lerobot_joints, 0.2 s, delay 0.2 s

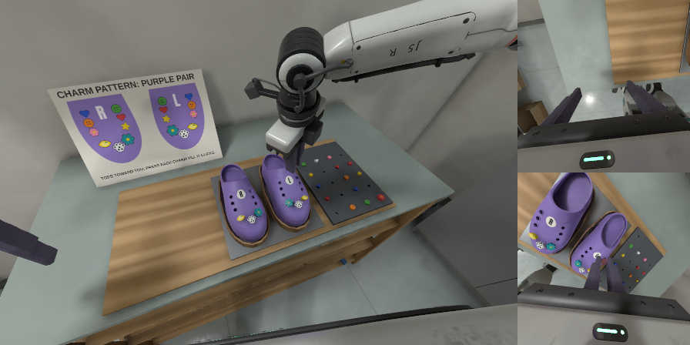R joints 119 27 -116 107 -81 77 30, 462 -135 985, 18 -14 -97, 68 -70 23, 14. L joints 107 94 -85 135 -75 106 -124, 271 368 1022, 0 0 -100, 22 -98 0, 110. Torso joints 368. Base. Head -7 49. Camera 147 -10 1333, 65 -8 -76, -12 -99 0
{"right_j1.pos": 118.5, "right_j2.pos": 26.9, "right_j3.pos": -115.5, "right_j4.pos": 107.2, "right_j5.pos": -81.3, "right_j6.pos": 77.2, "right_j7.pos": 30.2, "right_grip.pos": 11, "left_j1.pos": 107.0, "left_j2.pos": 93.7, "left_j3.pos": -85.4, "left_j4.pos": 135.1, "left_j5.pos": -75.1, "left_j6.pos": 105.9, "left_j7.pos": -123.7, "left_grip.pos": 86, "t1.pos": 367.9, "forward.pos": 0.0, "left.pos": 0.0, "turn_left.pos": 0.0, "pan.pos": -7.0, "tilt.pos": 49.2}

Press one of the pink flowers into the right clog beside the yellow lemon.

{"right_j1.pos": 120.4, "right_j2.pos": 10.6, "right_j3.pos": -111.1, "right_j4.pos": 108.6, "right_j5.pos": -79.9, "right_j6.pos": 79.9, "right_j7.pos": 46.8, "right_grip.pos": 10, "left_j1.pos": 107.0, "left_j2.pos": 93.8, "left_j3.pos": -85.4, "left_j4.pos": 135.1, "left_j5.pos": -75.2, "left_j6.pos": 105.8, "left_j7.pos": -123.8, "left_grip.pos": 86, "t1.pos": 368.0, "forward.pos": 0.0, "left.pos": 0.0, "turn_left.pos": 0.0, "pan.pos": -7.0, "tilt.pos": 49.2}
